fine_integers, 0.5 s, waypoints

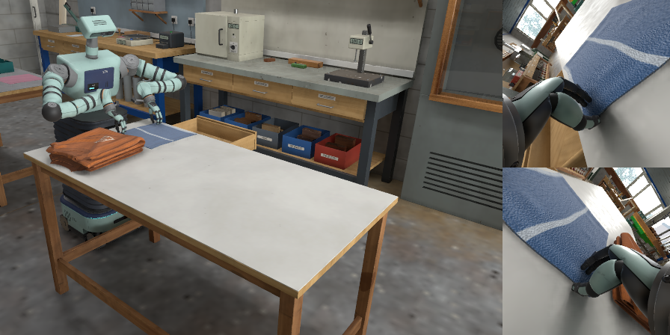R 431 -98 813, 5 0 -100, 100 0 5, 28, tips 13 19 105, 18 60 105, 3 60 105. L 435 132 814, 5 0 -100, -100 0 -5, 29, tips 13 -19 104, 18 -60 106, 4 -60 105. Base. Camera 2297 -1364 1575, -56 72 -40, 78 63 3
43084,-9809,81343,22007,21942,481,2804,1312,1927,10473,1762,5994,10518,347,5989,10510,43534,13194,81369,-21941,22018,-555,2880,1269,-1881,10431,1778,-6044,10574,379,-5997,10528,0,0,0

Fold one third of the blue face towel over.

43245,-9807,81109,22028,21952,445,642,1444,3824,9940,1762,4849,10221,346,5400,10353,43756,13212,81159,-21966,22045,-496,0,1524,-4277,9619,1721,-4374,10028,372,-5165,10238,2,11,0
